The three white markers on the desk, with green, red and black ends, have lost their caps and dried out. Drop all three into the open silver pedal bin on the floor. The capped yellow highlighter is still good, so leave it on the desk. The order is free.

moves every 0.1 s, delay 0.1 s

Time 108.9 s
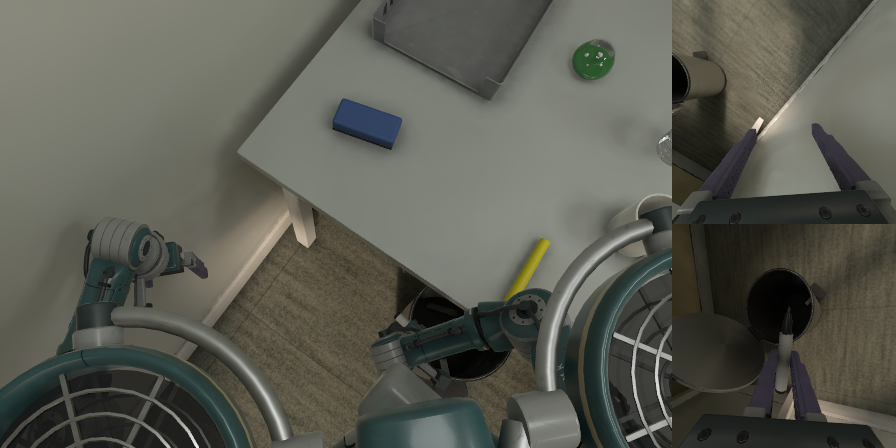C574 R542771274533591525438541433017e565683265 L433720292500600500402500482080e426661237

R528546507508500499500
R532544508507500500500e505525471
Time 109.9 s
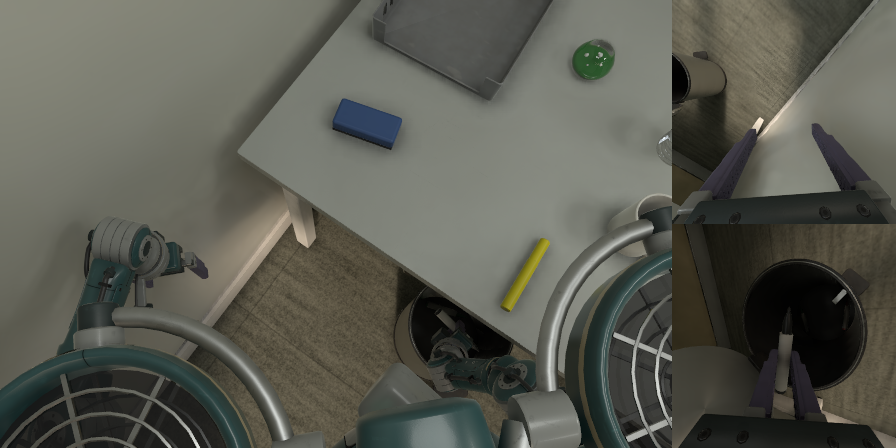C574 R566801280528587541436549440017e568698246 L433721292500600500402500482080e426661237

hold
hold
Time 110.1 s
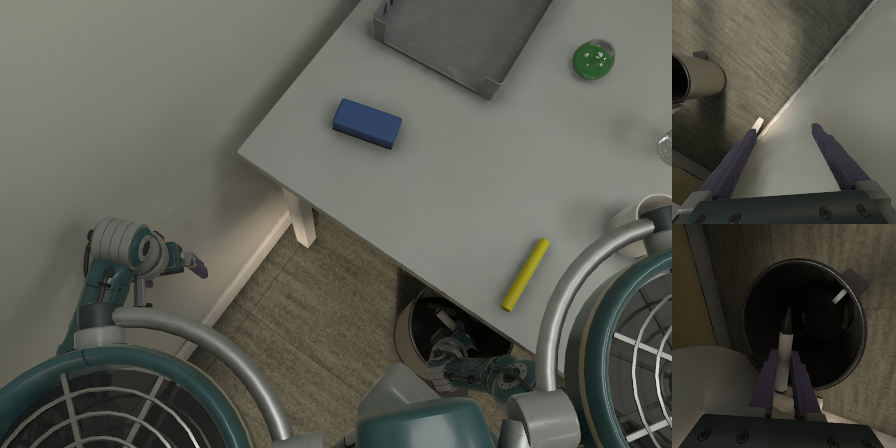C574 R566801280529587541436549441017e567698246 L433720292500600500402500482080e426661237

R500500500500500500516
hold
hold
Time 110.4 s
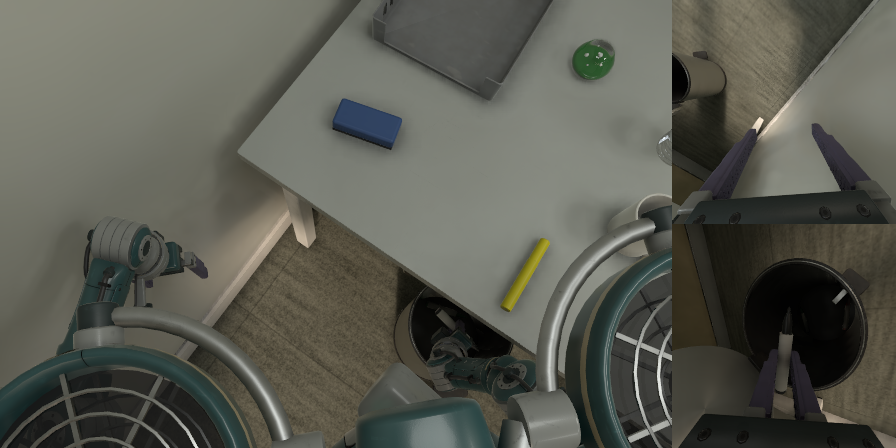C574 R566801280529587541436549441017e567698246 L433720292500600500402500482080e426661237

hold
hold
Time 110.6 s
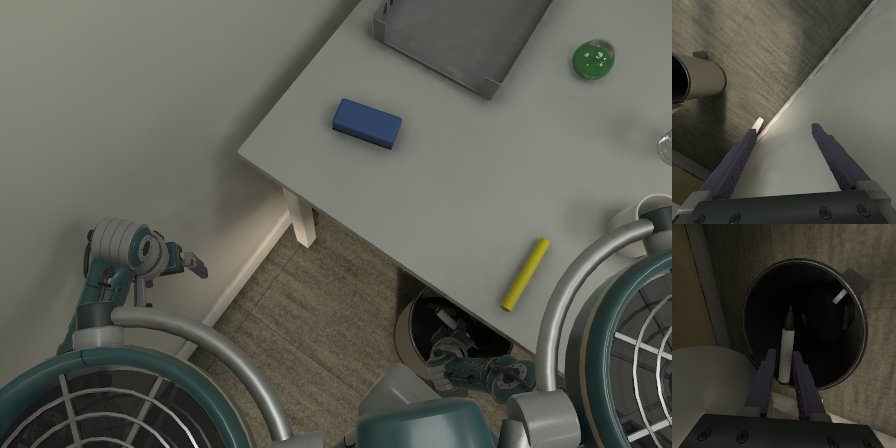C574 R566801280529587541436549441032e567698246 L433720292500600500402500482080e426661237

hold
R499499499500500500540
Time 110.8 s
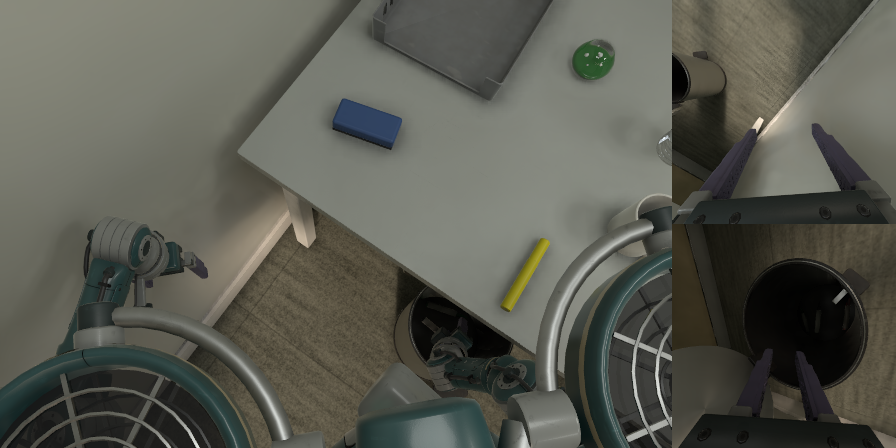C574 R566801280529587541436549441033e567698246 L433720292500600500402500482080e426661237

R491489498499500499540
R481476496497501497538
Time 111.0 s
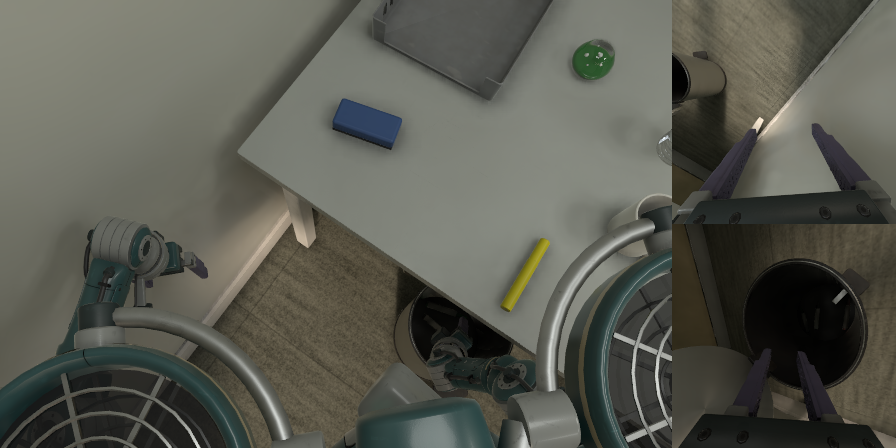C574 R566801280529587541436549440042e568698246 L433720292500600500402500482080e426661237

R472467494496501496500
R467464492495501496500
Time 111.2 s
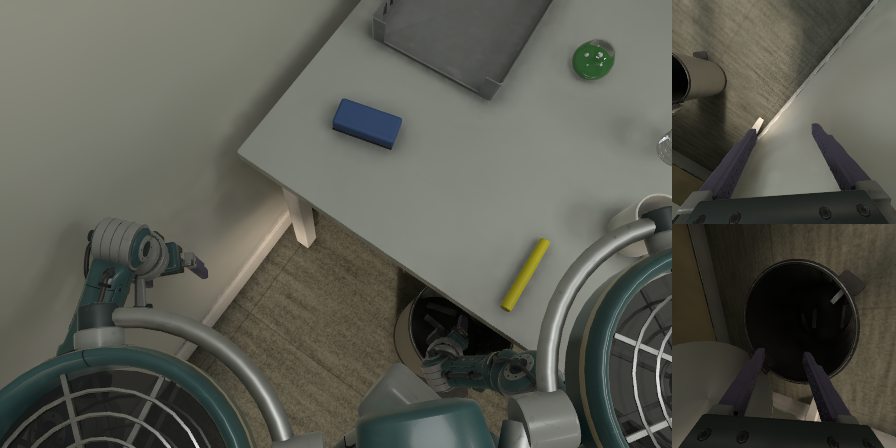C574 R561795279531587538437549440064e570694253 L433721292500600500402500482080e426661237

R467461492494501497500
R468457492493500499500e496481522
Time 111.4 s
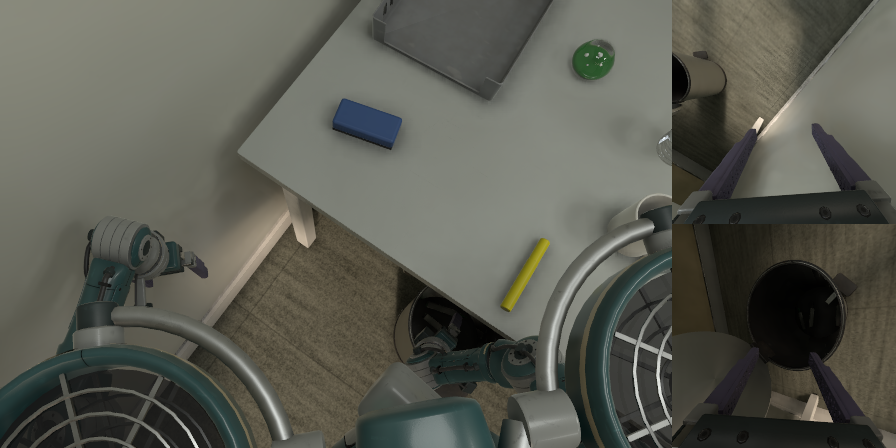C574 R556789277533587536438549439078e570693255 L433720292500600500402500482080e426661237

R479469495495500500500
R492487498
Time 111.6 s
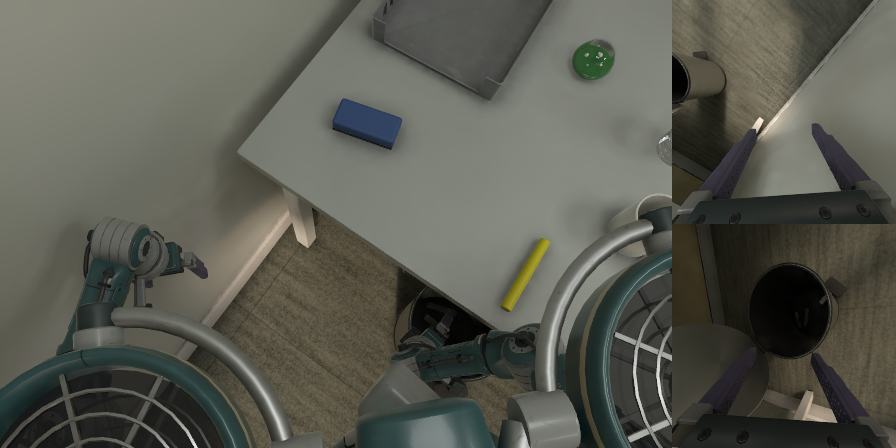C574 R548778275533589531438545436080e569687261 L433720292500600500402500482080e426661237

hold
hold
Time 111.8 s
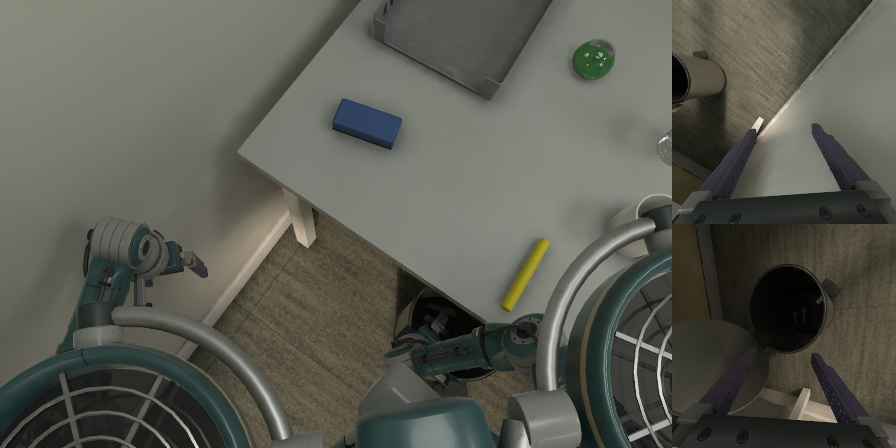C574 R547777275534589530438545436080e569687261 L433720292500600500402500482080e426661237

hold
hold
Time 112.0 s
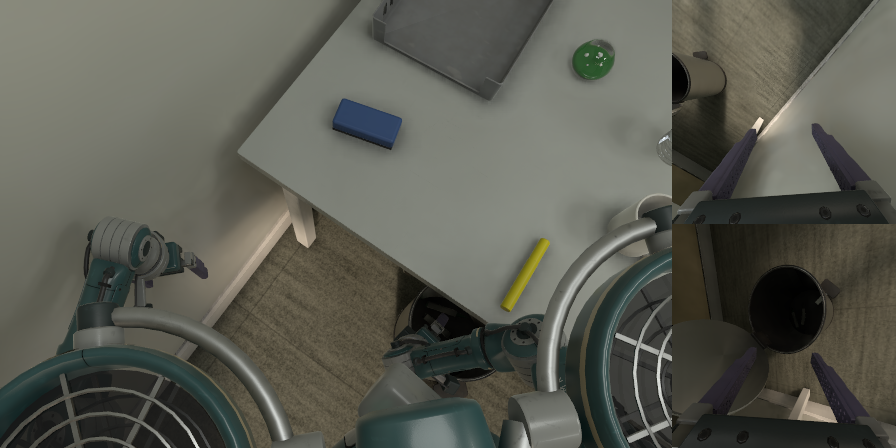C574 R547777275534589530438545436080e569687261 L433721292500600500402500482080e426661237

hold
R500500500
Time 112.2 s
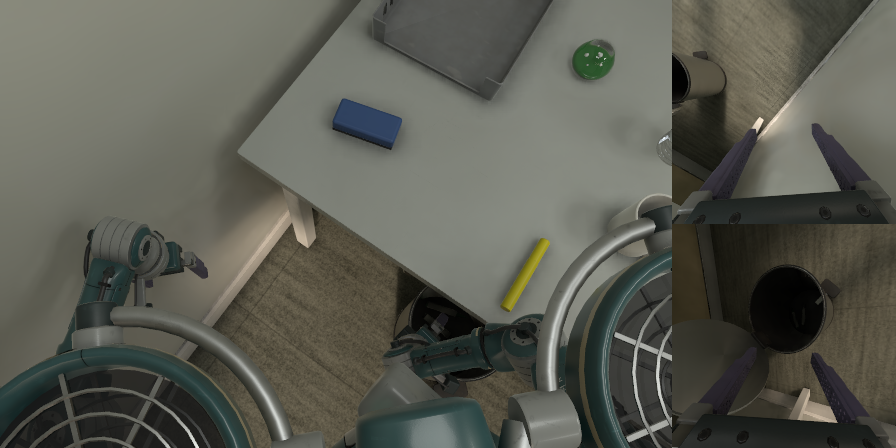C574 R547777275534589530438545436080e569687261 L433720292500600500402500482080e426661237

hold
hold
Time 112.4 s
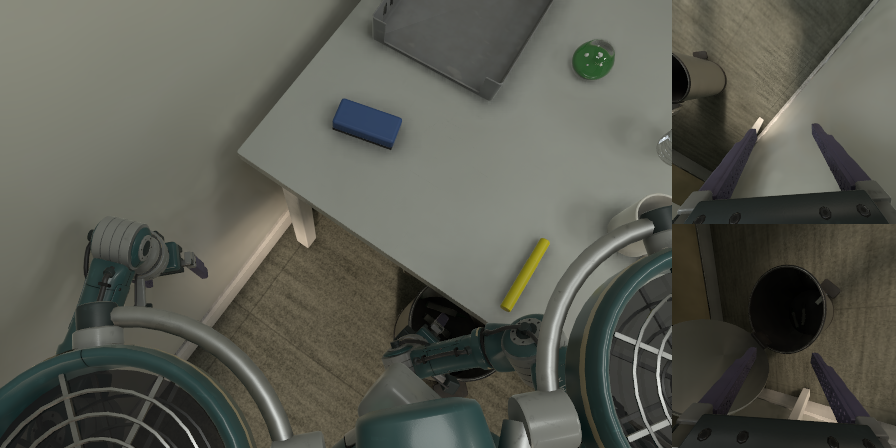C574 R547777275534589530438545436080e569687261 L433720292500600500402500482080e426661237

hold
hold
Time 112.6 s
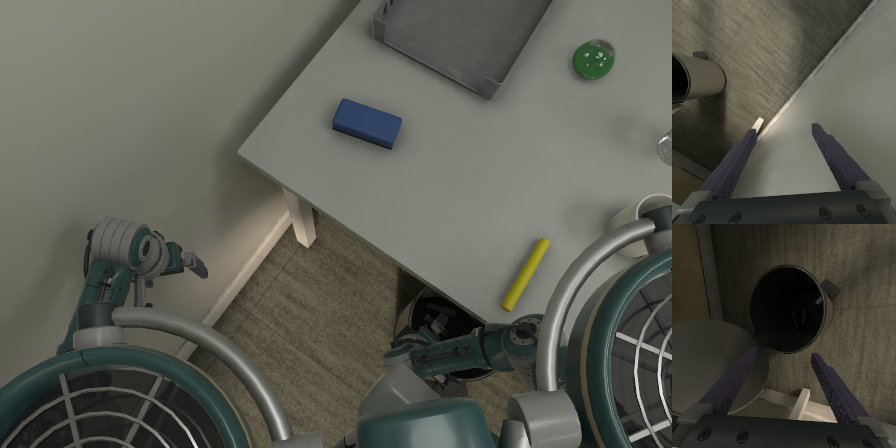C574 R547777275534589530438545436080e569687261 L433720292500600500402500482080e426661237

done
